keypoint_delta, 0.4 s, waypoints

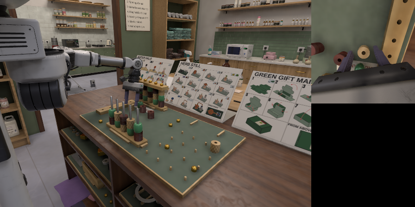R -139 370 968, -12 97 -23, -90 -1 44, 57. Base. Camera 431, 0 36 93, 100 -1 0

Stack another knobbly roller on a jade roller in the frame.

R500520500469498514532500483 B500500500
